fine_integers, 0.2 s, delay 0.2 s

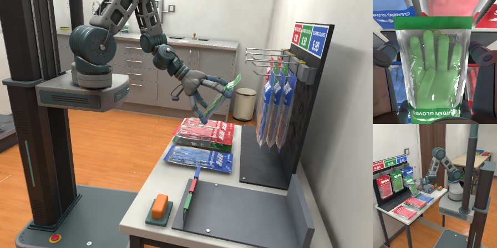R 558 -14 187, 82 -8 -56, 46 67 58, 160, tips 0 -93 155, 89 0 157, 0 91 156, -90 0 157. Base. Camera 525 -979 489, -8 92 -38, 99 11 7
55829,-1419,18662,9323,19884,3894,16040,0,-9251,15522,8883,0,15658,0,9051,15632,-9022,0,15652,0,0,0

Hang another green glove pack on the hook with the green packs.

57679,1826,21110,8321,17805,4519,14878,-100,-8859,15625,8309,-300,15791,-200,8051,15932,-7873,-300,15975,-1,1,-1
